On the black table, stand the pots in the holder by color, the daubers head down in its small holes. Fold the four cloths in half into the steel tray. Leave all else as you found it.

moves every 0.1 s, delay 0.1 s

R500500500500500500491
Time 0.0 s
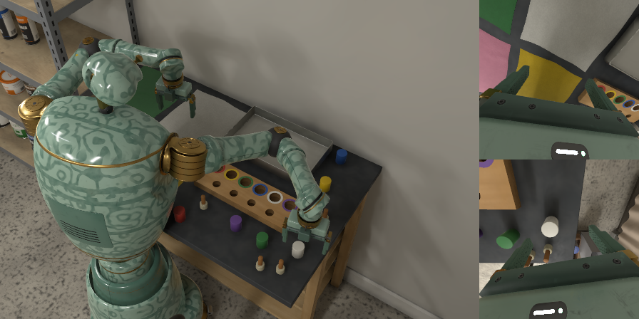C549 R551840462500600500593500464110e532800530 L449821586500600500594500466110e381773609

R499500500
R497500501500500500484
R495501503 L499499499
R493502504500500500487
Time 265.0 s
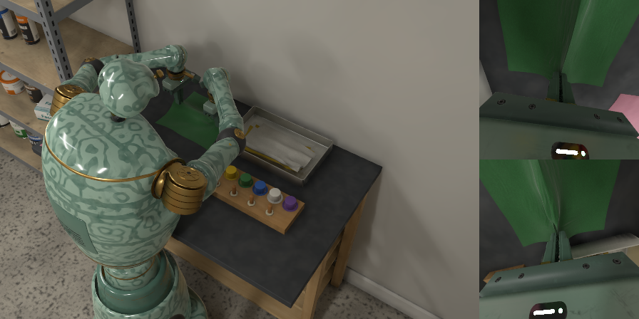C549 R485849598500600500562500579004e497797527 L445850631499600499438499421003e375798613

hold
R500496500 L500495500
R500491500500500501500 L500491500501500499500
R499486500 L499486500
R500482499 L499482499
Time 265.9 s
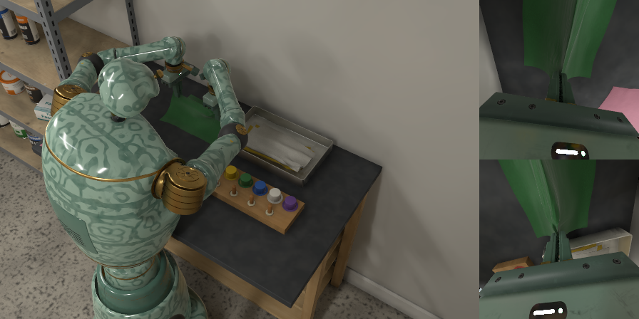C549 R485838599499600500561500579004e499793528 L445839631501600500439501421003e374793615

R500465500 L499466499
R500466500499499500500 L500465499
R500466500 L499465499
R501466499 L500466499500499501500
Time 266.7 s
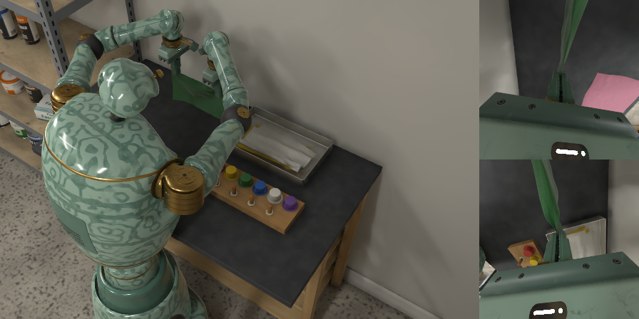C549 R487811598500600500561499580004e502776530 L446812629500600501440501420003e377775618

R531495487506499496500 L530494485506499495500e521503499
R532499487506499496500 L531498485506499496500
R532500487505499496500 L531500486506499496500
R531500487505499496500 L531499486506499496500
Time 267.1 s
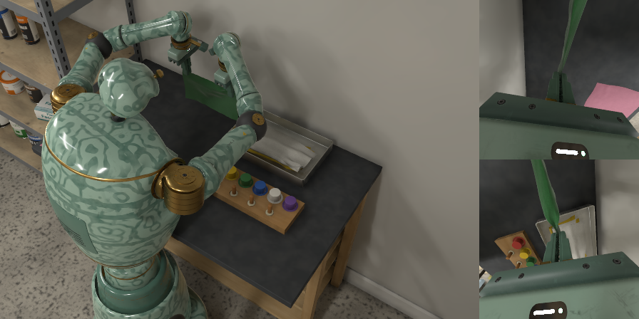C549 R499808593506599509559490580004e513778523 L458808624506599508441510420003e385775618

R531500487505499496500 L531499485506499495500
R531500487506499496500 L531499485506499495500
R532499487506499496500e518514480 L531499485506500496500
R532500487505499496500e515515480 L530499486506500496500
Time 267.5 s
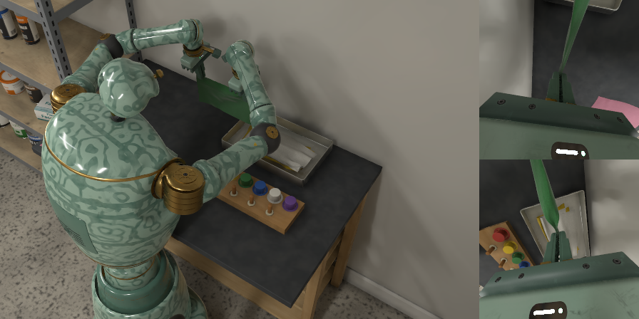C549 R512808588511598517557480579004e523782514 L471808618512598517443521420003e396775616

R532500487505499496500e514514480 L530500486506499495500
R531499488506500496500 L530500486506499495500
R531500488506500496500 L531500486506499496500
R532500489505499496500 L532499487506500496500e527505488
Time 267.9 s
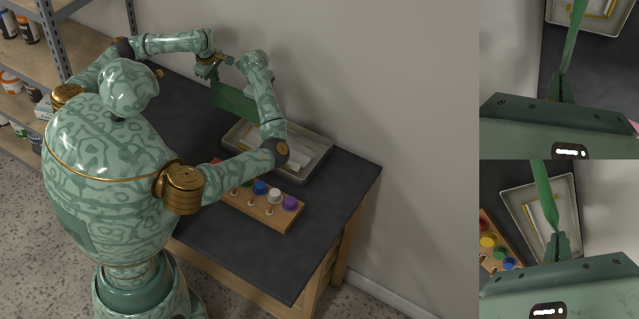C549 R525808583517595525555470578004e529788506 L484808612517595525446531422003e406776613

R533500492505499495500 L533499490506500495500
R533500495506500496500 L533500494505499495500
R533500497506500496500 L533500497505499496500
R534501498505500496500 L533501498506500496500
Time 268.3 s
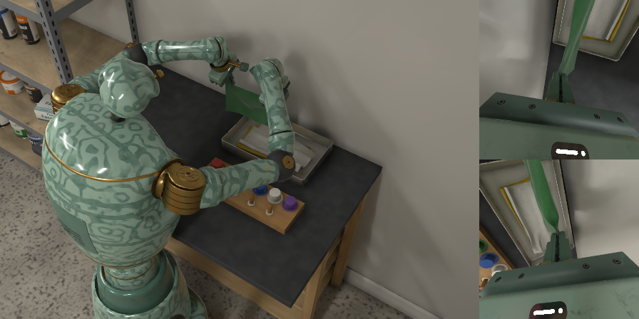C549 R539808579522592532552461576004e533793499 L497808608523592533448540424003e418777607

R534501500505500496500 L533501499506501496500
R533500501506500496500 L534500500506500496500
R534500500506500496500 L534500500506500495500
R534501500506500496500 L533500499506500495500
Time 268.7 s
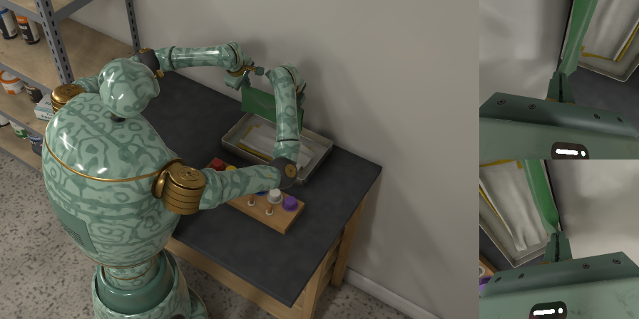C549 R553808579527588539550453573004e534795495 L512809608527588540450548428003e428778599

R531502500506500496500 L530502500506500496500
R527503501506500496500 L527504501505500496500
R520508502504500497500 L521508502504500497500
R514511503 L515512503502500498500
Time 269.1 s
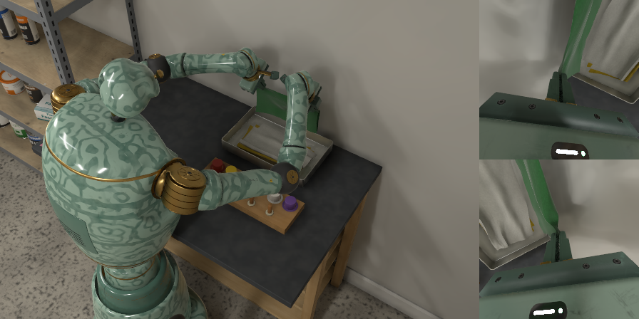C549 R567809579531583546547445569004e535797491 L525810607531583546453556431003e437778591

R508513503 L508513503
R503512503 L503513503
R500510502 L501510502
R499507501 L500507502
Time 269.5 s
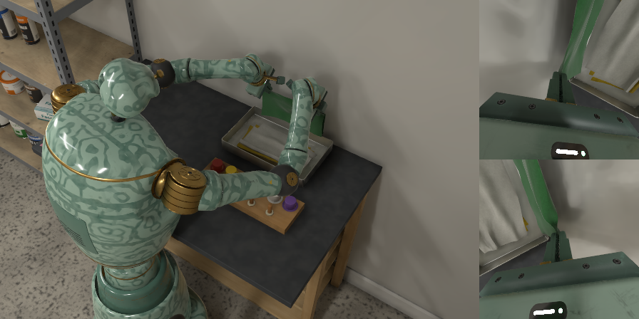C549 R571815580532582547547443568004e534799491 L529815608532582548454557432003e440779587

R500503500 L500504501
hold
hold
hold
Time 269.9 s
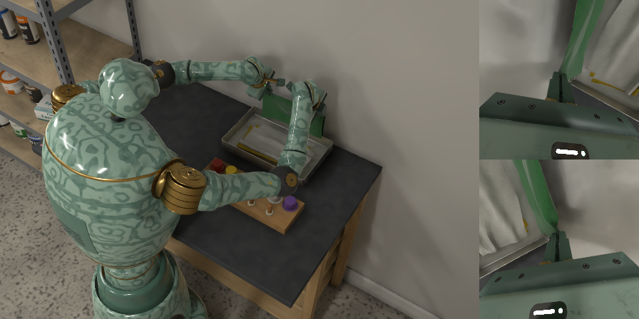C549 R571817580532582547547443568004e534799491 L529817609532582548454558432003e440780587

hold
hold
hold
hold
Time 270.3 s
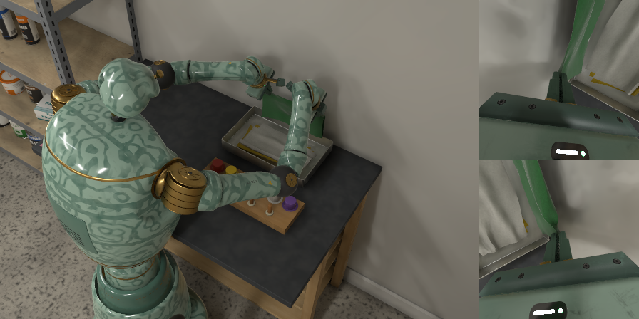C549 R571817580532582547547443568004e534799491 L529817609532582548454558432003e440780587

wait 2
R499501499 L499501499
R498503498501499499500 L499503498500501500500
R498505497 L498505497
R498507496 L497506496
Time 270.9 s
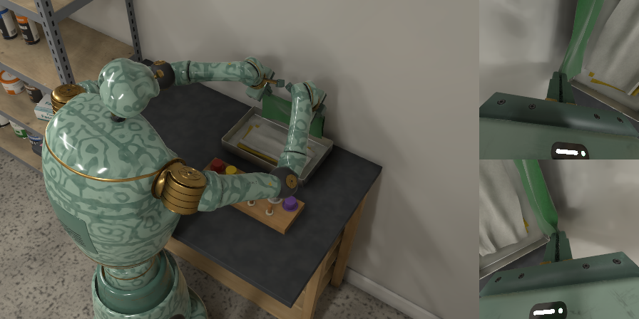C549 R571818580532582548546442568004e534800490 L529818609533582547454558433003e440781587

R497509495 L497508496
R496510495 L496510495
R495510493e497510494 L495511493
R494511492 L494511492
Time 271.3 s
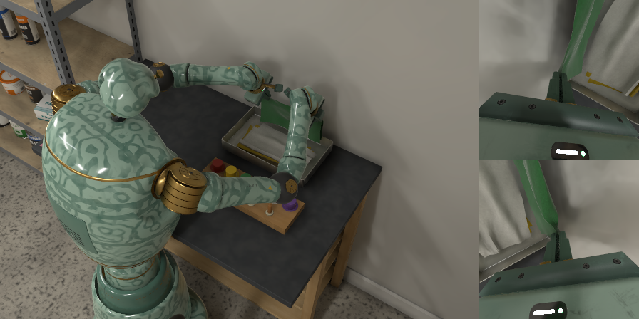C549 R570822578532582548546442568004e534803487 L528822607533582547454558433003e439783588

R493511491 L493511491
R493511490 L493511490
R493510490 L493510490
R493509490 L493509490
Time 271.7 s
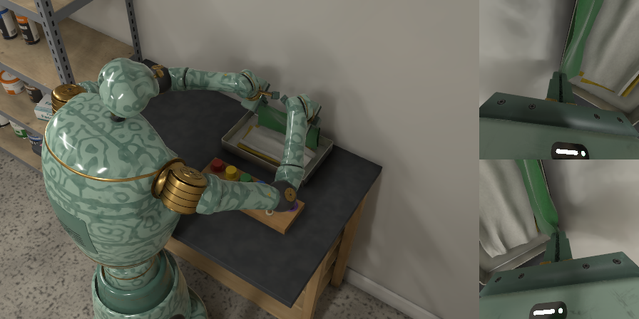C549 R567826574533582548546442568004e533807483 L525827603533582547454558433003e436787589

R493510490 L492510490
R493510489 L492509489
R493509489 L492509489
R492509489 L493510489
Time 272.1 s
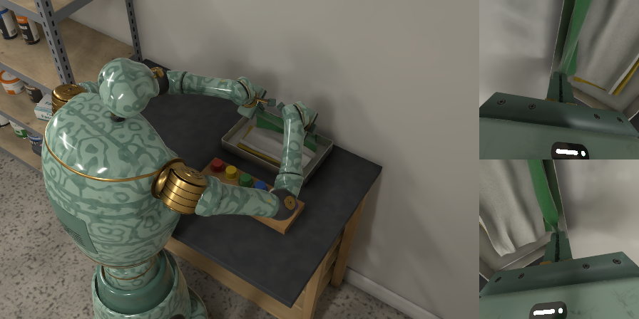C549 R564831570533582548546442568004e533810478 L522831599533582548454558433003e434790590

R493509490 L493510490
R493510490 L492510490
R492510490 L492510490
R492510489 L493509490
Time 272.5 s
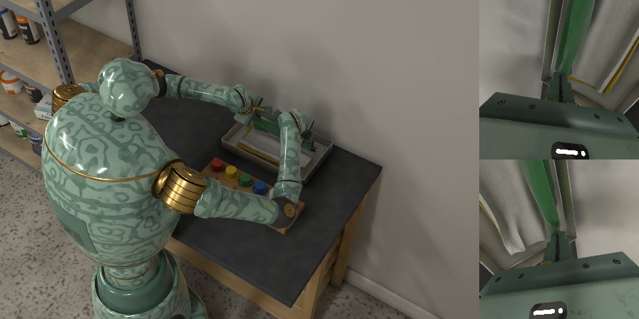C549 R561835566533582548546442568004e532813473 L519835595533582548454558433003e433794591

R493509489 L493509489
R493509490 L492510489
R493510490 L492510490
R492510490 L493509491
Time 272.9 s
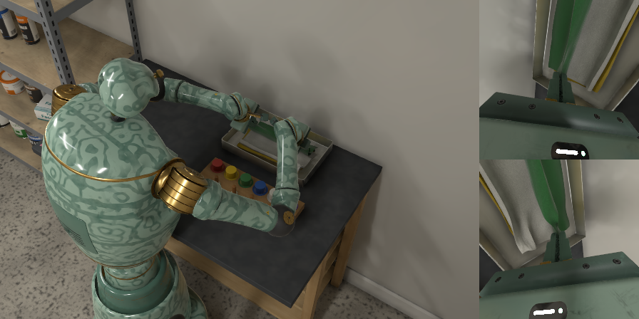C549 R558839562533581548545442568004e532816468 L516839590533582547454558433003e431797591

R493510489 L493509490
R493509489 L492510490
R493509490 L492510489
R493509491 L493510490
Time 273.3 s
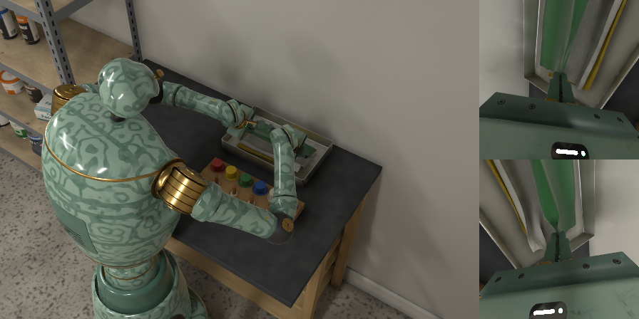C549 R556843558533581548545442568004e531817463 L513844586533582548454558433003e430800591

R494508491 L494508491e499503500
R494508491 L494507492
R495506493 L495506493
R495505494 L496505494
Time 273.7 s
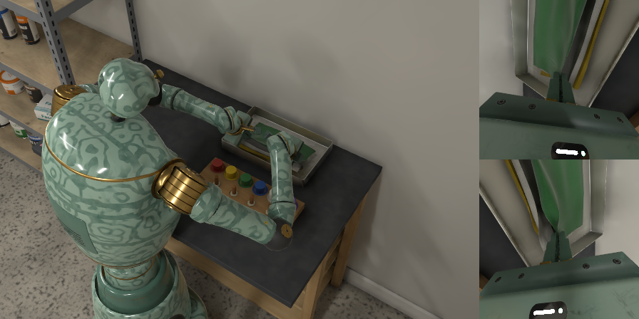C549 R553847554533581548545442568004e530819458 L511847583533582547454558433003e429802590

R496504495 L496504495
R497503496 L497504495
hold
R499501499
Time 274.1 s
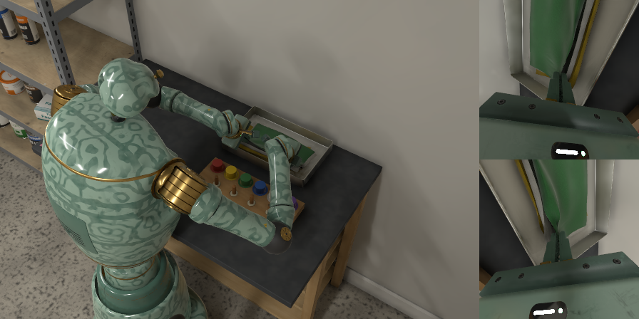C549 R552848552533582548545442568004e529820456 L510849581533582547454558433003e428804590

hold
hold
R500499500500500500516 L499499500500500500517
hold
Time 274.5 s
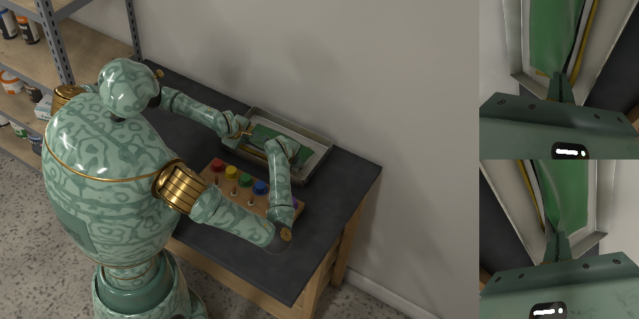C549 R552849552533582548546442568005e529820456 L510849581533582547454558433003e428804590

hold
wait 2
R499498499 L499498499
R498496497 L498496497
R498494496 L498494496
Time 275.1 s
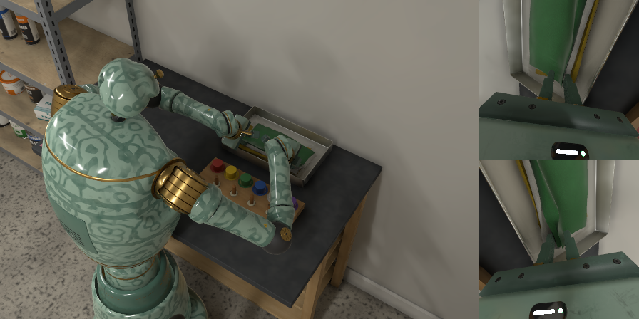C549 R552848552533582548545442568020e529820456 L509849581533582547454558433020e428804590

R497492495 L497492496
R496490495 L496490495
R495488493 L495488493
R494486492 L494487492
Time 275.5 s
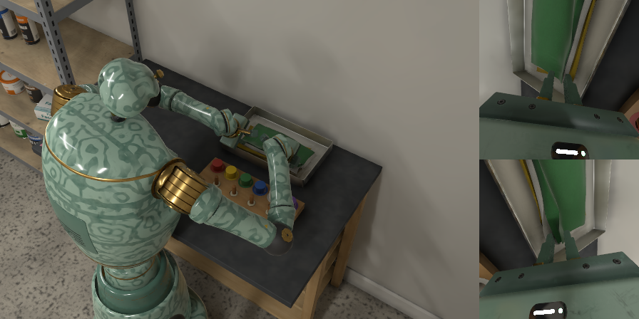C549 R550845550533582548545442568020e530819454 L508845579533582547454558433020e428803590

R494484491500500501510 L494484491500500500510
R496480494 L495480494
R498476497 L497476496
R499471499 L499472498
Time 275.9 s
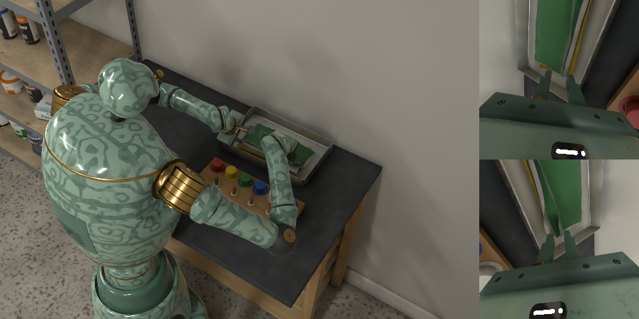C549 R548838547532582548546442568020e532816452 L506838576533582547454558433030e429801591

R500468499e508489509 L500468500
R500466500 L500466500
R500468500 L500468500
R500479500 L500480500
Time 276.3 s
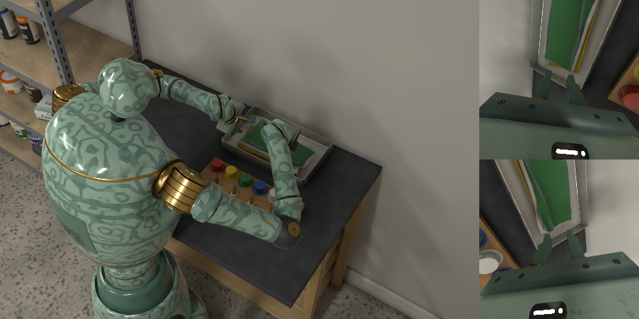C549 R548824547532582548546442568030e535811455 L506825576533582547454558433030e431794593

hold
hold
L499500500
hold
hold
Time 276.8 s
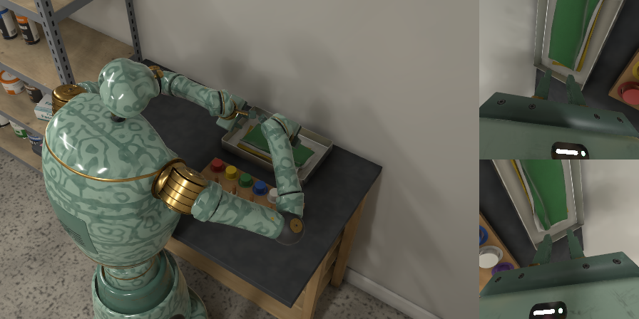C549 R548821547532582548546442568030e537808456 L506822576533582547454558433030e432791593

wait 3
B498501501
B494505503
B488512507
L497499500500500500500 B481518512
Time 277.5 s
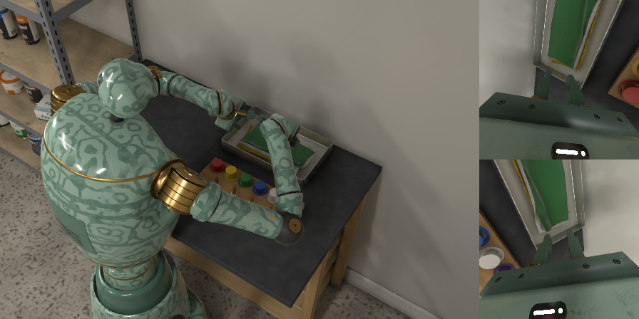C549 R546821547532582548546442568030e536808457 L504822576533582548454558432030e430791593

B474523515
B468528518
B463533521
B458536524
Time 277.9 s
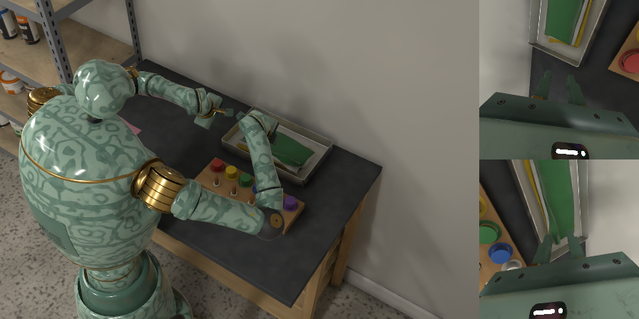C549 R528821552529582549542442570030e523808460 L484822579530582549457557430030e412791592

B455539526
B453541527
B453541527
B453541527
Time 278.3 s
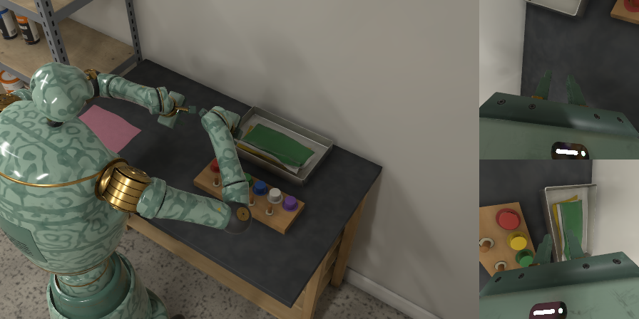C549 R497821557526582551537442573030e501808465 L452822580527582551463558427030e380791589

B454540526
B457538524
B460535523
B465531520
